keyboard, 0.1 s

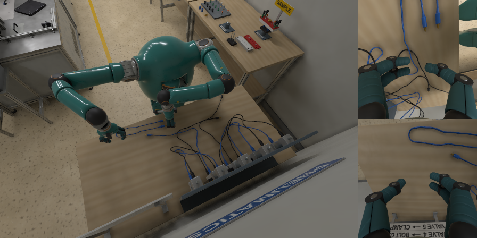R -316 799 305, 0 100 -1, 92 0 40, 50, tips 0 -34 146, 12 33 147, -12 33 147. L -21 850 440, 14 99 0, 2 0 100, 26, tips 0 22 129, 12 -21 131, -12 -21 131. Base. Camera 974, 2 88 47, 100 -2 0

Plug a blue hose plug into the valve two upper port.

L> a16 f14 w13 q3
